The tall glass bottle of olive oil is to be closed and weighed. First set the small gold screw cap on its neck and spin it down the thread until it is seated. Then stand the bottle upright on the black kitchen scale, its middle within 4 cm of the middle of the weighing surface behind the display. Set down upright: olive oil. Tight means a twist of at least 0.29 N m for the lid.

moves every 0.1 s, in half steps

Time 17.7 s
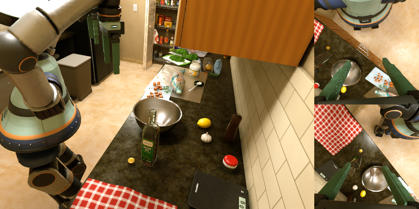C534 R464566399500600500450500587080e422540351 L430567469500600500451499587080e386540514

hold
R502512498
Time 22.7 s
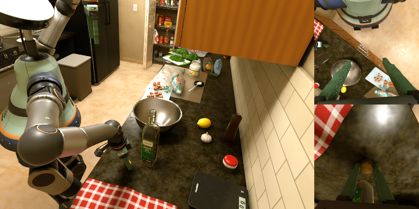C534 R478676388524596511457500590032e437581326 L430567469500600500451499587080e386540514

R482504475500500502514
R490504486500500502512
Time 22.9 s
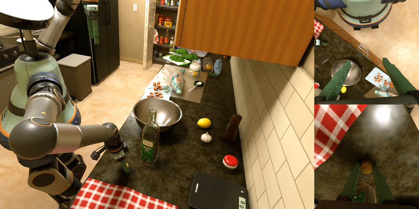C534 R476677385523597511457500590034e435577326 L430567469500600500451499587080e386540514

R497502495500500500500
hold
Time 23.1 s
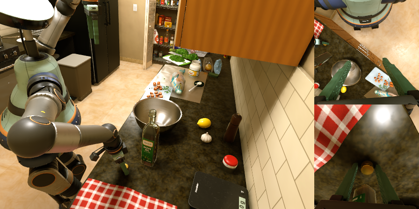C534 R476677384523597511457500590044e435577326 L430567469500600500451499587080e386540514

hold
R500500500495500507500
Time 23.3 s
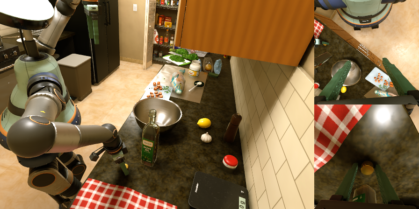C534 R475677384523597511457500590044e435577326 L430567469500600500451499587080e386540514

R500502500491500517500
R500504500490500523500
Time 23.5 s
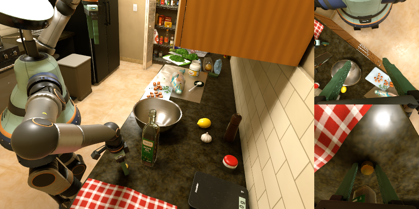C534 R476677384518598508457500590044e437579326 L430567469500600500451499587080e386540514

R498502500490500525500
R498500500490500523500
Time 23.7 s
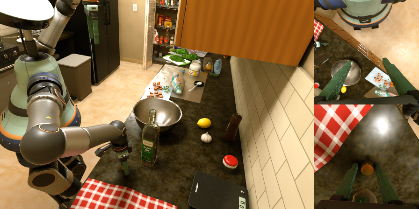C534 R475677384511599505457500590044e440584327 L430567469500600500451499587080e386540514

R498500500491500517500
R498500500494500509500
